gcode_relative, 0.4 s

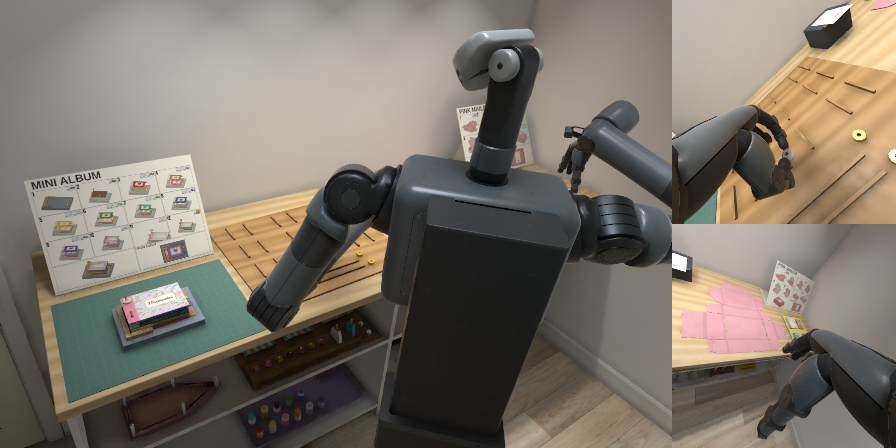R 538 -282 339, 0 0 -100, 100 0 0, 96, tips 17 -13 122, 29 106 123, 6 107 125, -18 107 121. L 425 334 84, -1 -1 -100, -79 -61 1, 5, tips 17 -29 108, 25 -58 109, 6 -44 64, -14 -42 56. Base. Camera -700 115 847, 84 15 -52, 21 -97 7

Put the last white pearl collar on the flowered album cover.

T2 G91 G1 X-43.5 Y83.1 Z0.8 A0.2 B0.0 C3.8 S0.0
